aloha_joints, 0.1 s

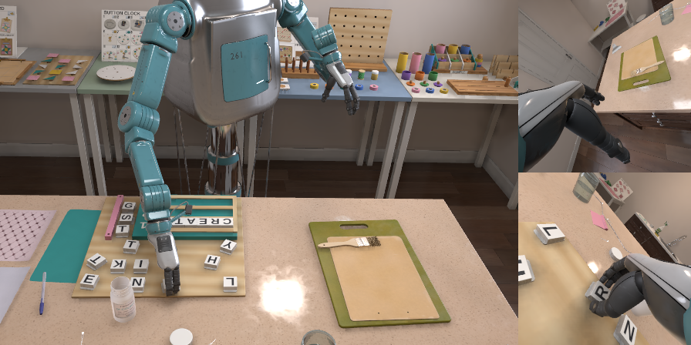R joints 17 34 0 54 29 -40 8, 465 -547 27, 0 0 -100, 90 -43 0, 40, tips 15 20 124, 21 75 125, 4 75 125. L joints 24 31 -31 141 20 -111 46, 368 180 290, 0 0 -100, -100 0 0, 96, tips 15 12 123, 21 -106 124, 4 -106 125. Torso joints 551. Base. Camera 1261 -1027 960, -60 59 -54, 67 74 5
[0.425, 0.539, -0.533, 2.455, 0.342, -1.938, 0.806, 1.00, 0.015, 0.012, 0.123, 0.021, -0.106, 0.124, 0.004, -0.106, 0.125, 0.294, 0.600, 0.004, 0.947, 0.507, -0.693, 0.139, 0.41, 0.015, 0.020, 0.124, 0.021, 0.075, 0.125, 0.004, 0.075, 0.125, 0.551, 0.000, 0.000, 0.000]

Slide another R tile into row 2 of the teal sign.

[0.425, 0.539, -0.533, 2.455, 0.342, -1.938, 0.806, 1.00, 0.015, 0.012, 0.123, 0.021, -0.106, 0.124, 0.004, -0.106, 0.125, 0.298, 0.597, 0.002, 0.934, 0.508, -0.683, 0.134, 0.43, 0.015, 0.019, 0.124, 0.021, 0.075, 0.125, 0.004, 0.075, 0.126, 0.551, 0.000, 0.000, 0.000]
